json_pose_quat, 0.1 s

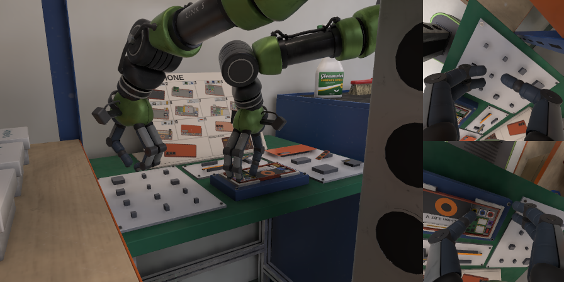R 264 67 48, -7 16 -98, -43 89 17, 62, tips 0 -39 145, 12 40 147, -12 40 146. L 296 301 85, 0 0 -100, 87 49 0, 22, tips 0 20 130, 12 -19 131, -12 -19 131. Base. Camera -282 428 271, 87 -44 -23, -46 -89 -2
{"right": {"position": [0.264, 0.067, 0.048], "rotation": [0.018, 0.222, -0.971, -0.085], "gripper": 0.062, "thumb": [0.000, -0.039, 0.145], "index": [0.012, 0.040, 0.147], "middle": [-0.012, 0.040, 0.146]}, "left": {"position": [0.296, 0.301, 0.085], "rotation": [0.000, 0.503, 0.864, -0.001], "gripper": 0.022, "thumb": [0.000, 0.020, 0.130], "index": [0.012, -0.019, 0.131], "middle": [-0.012, -0.019, 0.131]}, "base": [0.000, 0.000, 0.000]}

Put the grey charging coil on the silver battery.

{"right": {"position": [0.264, 0.066, 0.053], "rotation": [0.019, 0.221, -0.971, -0.085], "gripper": 0.066, "thumb": [0.000, -0.043, 0.145], "index": [0.012, 0.041, 0.147], "middle": [-0.012, 0.041, 0.146]}, "left": {"position": [0.296, 0.300, 0.085], "rotation": [0.000, 0.503, 0.864, 0.000], "thumb": [0.000, 0.021, 0.130], "middle": [-0.012, -0.019, 0.130]}}
